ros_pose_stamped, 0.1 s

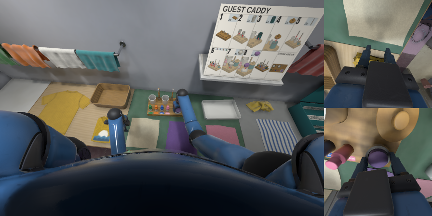R 537 -103 67, 0 0 -100, 43 -91 0, 66. L 328 284 126, 0 -1 -100, -100 0 0, 41. Base. Camera 95 5 900, 47 3 -88, 7 -100 0
right_pose: {position: {x: 0.5369, y: -0.1032, z: 0.0666}, orientation: {x: 0.976, y: 0.218, z: -0.002, w: 0.001}}
right_gripper: {position: 0.0657}
left_pose: {position: {x: 0.3278, y: 0.2843, z: 0.1258}, orientation: {x: 0.707, y: -0.707, z: 0.001, w: 0.003}}
left_gripper: {position: 0.0407}
base: {forward: 0.0000, left: 0.0000, turn_left: 0.000}

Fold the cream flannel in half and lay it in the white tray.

right_pose: {position: {x: 0.5371, y: -0.1031, z: 0.0693}, orientation: {x: 0.976, y: 0.218, z: -0.002, w: 0.001}}
left_pose: {position: {x: 0.3277, y: 0.2843, z: 0.1260}, orientation: {x: 0.707, y: -0.707, z: 0.001, w: 0.003}}
base: {forward: -0.0001, left: -0.0001, turn_left: 0.000}
